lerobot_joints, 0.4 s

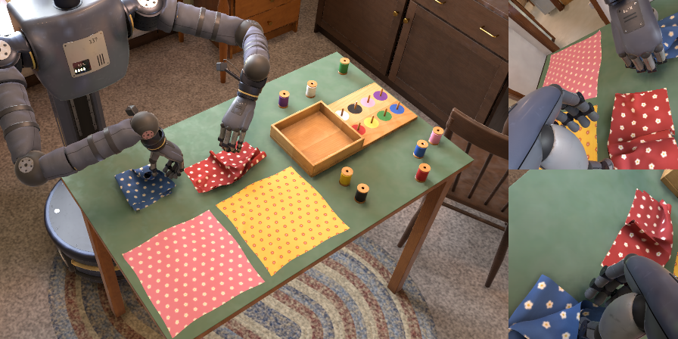R joints 64 14 -66 96 70 -91 -15, 457 29 40, -1 -32 -95, 3 95 -32, 24, tips 15 27 124, 21 66 125, 4 67 126, -13 67 121, -28 69 110. L joints 64 53 -50 98 94 -78 -27, 540 222 134, 0 0 -100, -42 91 0, 50, tips 15 -14 124, 21 -79 126, 4 -79 126, -13 -80 121, -27 -81 110. Torso joints 639. Base. Camera 1465 -447 1310, -51 42 -75, 59 80 4
{"right_j1.pos": 63.9, "right_j2.pos": 13.6, "right_j3.pos": -65.8, "right_j4.pos": 96.1, "right_j5.pos": 69.9, "right_j6.pos": -91.0, "right_j7.pos": -14.9, "right_grip.pos": 25, "right_thumb_x.pos": 15.1, "right_thumb_y.pos": 27.2, "right_thumb_z.pos": 124.3, "right_index_x.pos": 20.9, "right_index_y.pos": 66.1, "right_index_z.pos": 124.9, "right_middle_x.pos": 3.8, "right_middle_y.pos": 66.7, "right_middle_z.pos": 125.6, "right_ring_x.pos": -12.5, "right_ring_y.pos": 67.0, "right_ring_z.pos": 121.2, "right_little_x.pos": -27.6, "right_little_y.pos": 69.1, "right_little_z.pos": 109.6, "left_j1.pos": 64.4, "left_j2.pos": 53.3, "left_j3.pos": -49.7, "left_j4.pos": 97.6, "left_j5.pos": 94.1, "left_j6.pos": -77.9, "left_j7.pos": -27.5, "left_grip.pos": 52, "left_thumb_x.pos": 14.7, "left_thumb_y.pos": -14.3, "left_thumb_z.pos": 124.2, "left_index_x.pos": 20.9, "left_index_y.pos": -79.3, "left_index_z.pos": 125.6, "left_middle_x.pos": 4.0, "left_middle_y.pos": -79.1, "left_middle_z.pos": 125.6, "left_ring_x.pos": -12.8, "left_ring_y.pos": -79.8, "left_ring_z.pos": 121.3, "left_little_x.pos": -27.4, "left_little_y.pos": -81.5, "left_little_z.pos": 109.6, "t1.pos": 639.4, "forward.pos": 0.0, "left.pos": 0.0, "turn_left.pos": 0.0}

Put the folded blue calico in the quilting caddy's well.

{"right_j1.pos": 63.1, "right_j2.pos": 14.2, "right_j3.pos": -62.3, "right_j4.pos": 97.7, "right_j5.pos": 71.6, "right_j6.pos": -87.9, "right_j7.pos": -15.3, "right_grip.pos": 22, "right_thumb_x.pos": 15.1, "right_thumb_y.pos": 29.2, "right_thumb_z.pos": 124.3, "right_index_x.pos": 20.9, "right_index_y.pos": 65.1, "right_index_z.pos": 125.9, "right_middle_x.pos": 3.8, "right_middle_y.pos": 63.7, "right_middle_z.pos": 125.7, "right_ring_x.pos": -12.5, "right_ring_y.pos": 65.0, "right_ring_z.pos": 121.2, "right_little_x.pos": -27.6, "right_little_y.pos": 66.1, "right_little_z.pos": 109.5, "left_j1.pos": 64.4, "left_j2.pos": 53.4, "left_j3.pos": -49.7, "left_j4.pos": 97.6, "left_j5.pos": 94.1, "left_j6.pos": -77.9, "left_j7.pos": -27.5, "left_grip.pos": 51, "left_thumb_x.pos": 14.9, "left_thumb_y.pos": -15.0, "left_thumb_z.pos": 124.2, "left_index_x.pos": 20.9, "left_index_y.pos": -78.5, "left_index_z.pos": 125.6, "left_middle_x.pos": 4.0, "left_middle_y.pos": -78.8, "left_middle_z.pos": 125.6, "left_ring_x.pos": -12.7, "left_ring_y.pos": -80.1, "left_ring_z.pos": 121.4, "left_little_x.pos": -27.4, "left_little_y.pos": -81.6, "left_little_z.pos": 109.6, "t1.pos": 639.4, "forward.pos": 0.1, "left.pos": 0.0, "turn_left.pos": 0.0}
